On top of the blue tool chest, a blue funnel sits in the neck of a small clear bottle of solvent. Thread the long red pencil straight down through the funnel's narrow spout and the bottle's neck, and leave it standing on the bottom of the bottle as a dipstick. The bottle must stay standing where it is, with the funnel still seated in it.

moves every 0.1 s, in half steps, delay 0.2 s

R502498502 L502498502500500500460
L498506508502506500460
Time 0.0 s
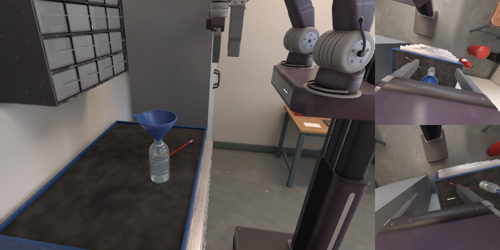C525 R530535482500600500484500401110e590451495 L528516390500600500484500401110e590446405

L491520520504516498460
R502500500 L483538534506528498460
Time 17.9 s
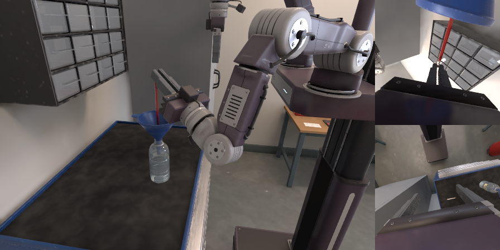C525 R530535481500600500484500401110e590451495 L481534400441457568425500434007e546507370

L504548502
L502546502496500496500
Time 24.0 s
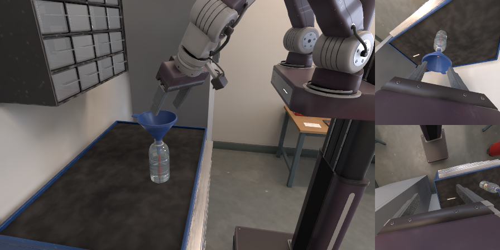C525 R530535481500600500484500401110e590451495 L488552391462582543425500434063e562463387

L520478483
hold
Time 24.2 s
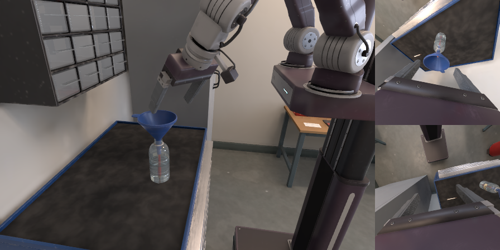C525 R530535481500600500484500401110e590451495 L492547387462581543425500434110e567460385

hold
L502498502
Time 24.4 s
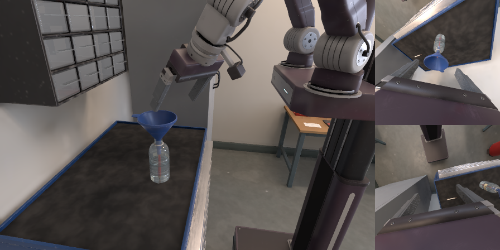C525 R530535481500600500484500401110e590451495 L494546385462582543425500434110e568460385

hold
hold
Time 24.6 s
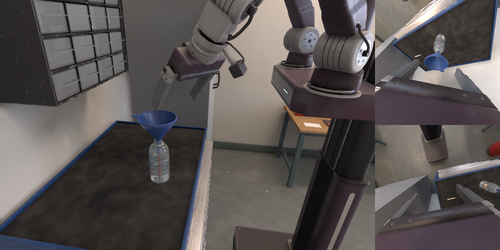C525 R530535481500600500484500401110e590451495 L494546385462582543425500434110e568460385

L504498502
hold
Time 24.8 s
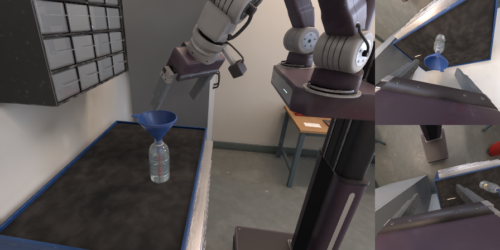C525 R530535481500600500484500401110e590451495 L494546385462582543425500434110e567460385

hold
hold
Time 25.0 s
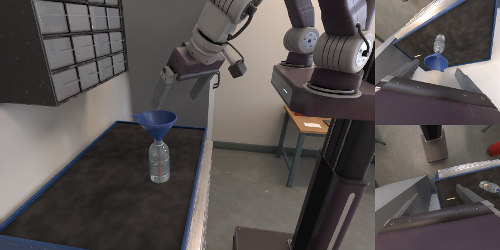C525 R530535481500600500484500401110e590451495 L494546385462582543425500434110e567460385

hold
hold
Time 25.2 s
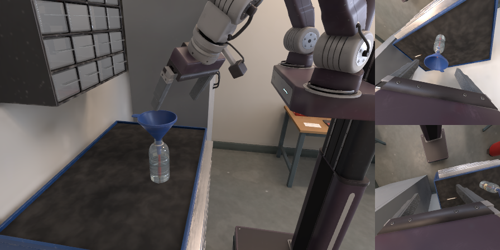C525 R530535481500600500484500401110e590451495 L494546385462582543425500434110e567460385

hold
hold
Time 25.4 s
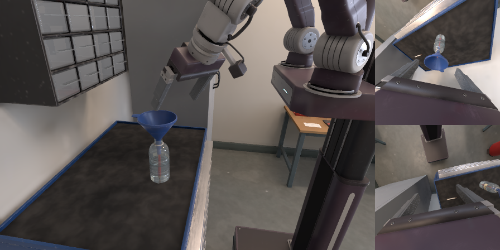C525 R530535481500600500484500401110e590451495 L494546385462582543425500434110e567460385

done
